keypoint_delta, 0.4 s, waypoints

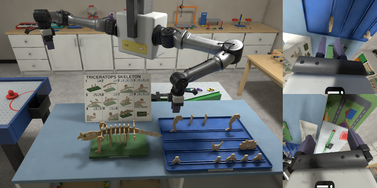R -579 394 1197, 0 100 0, -53 0 85, 94. L 189 633 851, 0 100 1, 5 1 -100, 24. Base. Camera 813, 0 53 84, 100 0 0

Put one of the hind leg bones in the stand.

R500500499499500501499500501 L504560501500500501500500501 B500500500
